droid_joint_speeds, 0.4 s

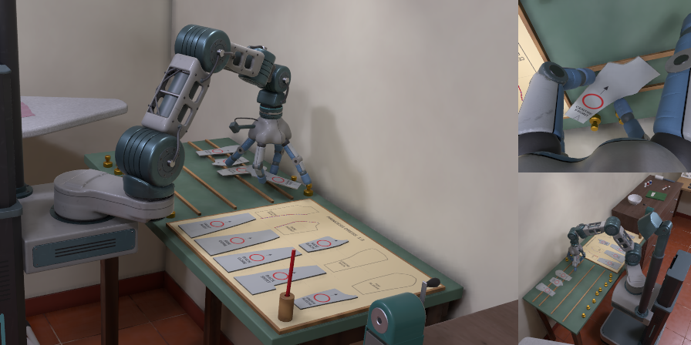R joints 53 -74 29 90 1 60 -12, 564 20 50, 3 0 -100, 85 53 2, 44, tips 0 -30 158, 116 0 145, 0 33 157, -112 0 147. Torso joints 501. Base. Camera -473 -1566 770, 50 79 -35, 86 -51 7

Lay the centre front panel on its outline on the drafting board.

[0.03, 0.10, -0.06, 0.09, -0.02, -0.01, 0.93, 0.82, 0.000, 0.000, 0.000, 0.000, 0.000, 0.000, 0.000, 0.000, 0.000, 0.000, 0.000, 0.000, -0.001, 0.000, 0.000, 0.000]
